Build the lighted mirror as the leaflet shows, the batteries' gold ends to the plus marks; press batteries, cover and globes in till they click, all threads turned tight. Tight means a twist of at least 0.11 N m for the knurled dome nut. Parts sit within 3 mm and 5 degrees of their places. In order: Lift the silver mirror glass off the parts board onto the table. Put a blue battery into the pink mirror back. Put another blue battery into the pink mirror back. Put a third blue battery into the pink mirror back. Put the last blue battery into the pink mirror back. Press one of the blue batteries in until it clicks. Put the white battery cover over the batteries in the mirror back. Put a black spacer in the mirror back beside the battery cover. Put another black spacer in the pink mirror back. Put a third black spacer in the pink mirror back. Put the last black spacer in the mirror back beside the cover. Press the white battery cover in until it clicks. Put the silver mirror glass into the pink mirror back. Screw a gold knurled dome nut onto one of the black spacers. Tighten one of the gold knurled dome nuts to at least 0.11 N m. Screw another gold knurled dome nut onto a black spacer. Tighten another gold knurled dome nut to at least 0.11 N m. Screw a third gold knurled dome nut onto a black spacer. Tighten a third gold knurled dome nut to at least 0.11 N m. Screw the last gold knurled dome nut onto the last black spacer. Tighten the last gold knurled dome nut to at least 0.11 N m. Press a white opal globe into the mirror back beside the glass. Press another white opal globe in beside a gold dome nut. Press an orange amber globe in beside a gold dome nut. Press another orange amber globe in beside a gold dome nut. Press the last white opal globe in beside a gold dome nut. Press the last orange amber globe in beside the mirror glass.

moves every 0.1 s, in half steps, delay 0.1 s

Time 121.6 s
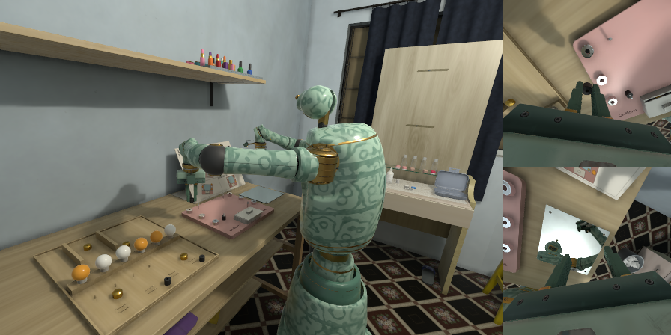C516 R514591584500600501500499600061e577559612 L440599483500600499598500520017e473540418

L507522589502518502500
L504540544500512502500
L498538511500506500500
L498520498
hold
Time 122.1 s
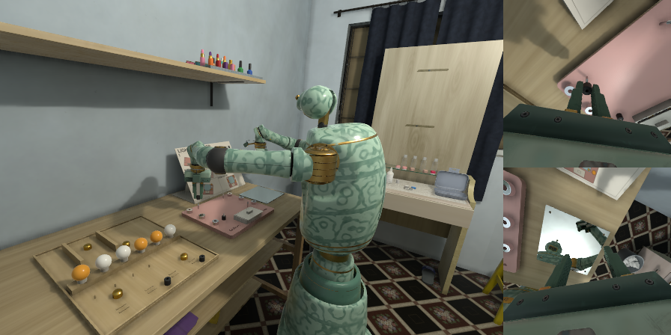C516 R514592584500600501500499600061e577559612 L441606502500600500600500505017e475545438

hold
hold
hold
hold
L502504498500500502500
L503510497
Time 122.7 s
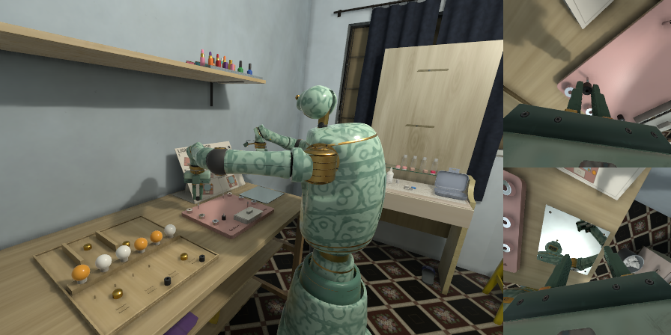C516 R514592584500600501500499600061e577559612 L441607502500600500600500505017e475546438

L502512498
L500510500
L502512500
L502512500
L500512500
